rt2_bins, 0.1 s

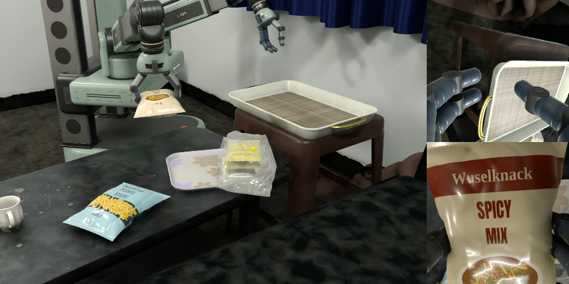R 328 -620 617, -3 12 -99, 92 38 2, 80, tips 0 -49 146, 12 48 147, -12 48 147. L 603 2 653, 46 -35 -82, 66 -49 57, 34, tips 0 26 145, 12 -25 147, -12 -25 147. Camera 739 -1762 1020, -20 89 -40, 98 21 -2

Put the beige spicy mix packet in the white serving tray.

0 144 137 129 127 126 117 123 128 128 128 128 128 128 128 128 128 128 128 128 128 128 128 186 128 128 128 128 128 128 128 128 128
